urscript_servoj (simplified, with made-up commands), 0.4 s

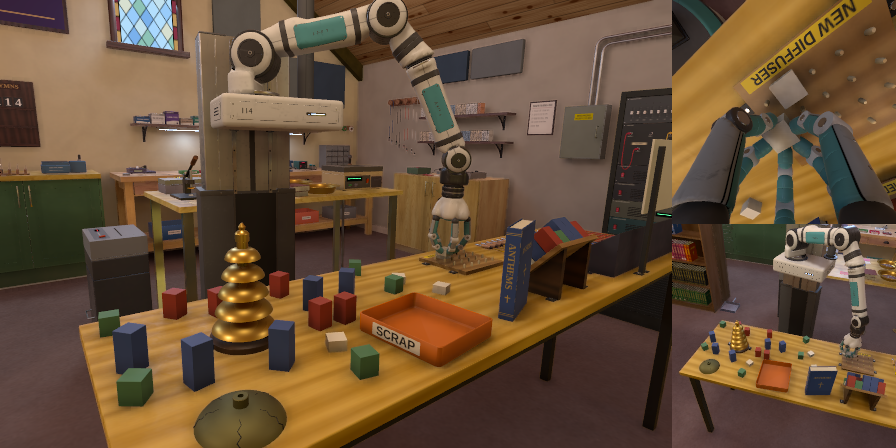R joints -63 68 87 4 26 47, 302 487 770, -4 -1 -100, 98 21 -4, 26, tips 0 -26 148, 20 -4 146, 10 16 145, -10 16 144, -21 -5 145. Torso joints 813. Camera 1189 -279 1055, -89 41 -19, 42 91 2
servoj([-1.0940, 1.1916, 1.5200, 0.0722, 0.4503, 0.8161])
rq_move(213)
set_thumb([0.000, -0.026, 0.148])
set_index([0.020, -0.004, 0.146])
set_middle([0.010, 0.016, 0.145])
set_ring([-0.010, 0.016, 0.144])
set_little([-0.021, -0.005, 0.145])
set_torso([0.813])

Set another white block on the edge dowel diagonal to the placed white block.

servoj([-1.0945, 1.2301, 1.4927, 0.0743, 0.4379, 0.8136])
rq_move(237)
set_thumb([0.000, 0.001, 0.132])
set_index([-0.009, -0.005, 0.128])
set_middle([0.014, 0.000, 0.139])
set_ring([-0.015, 0.002, 0.139])
set_little([0.008, -0.006, 0.128])
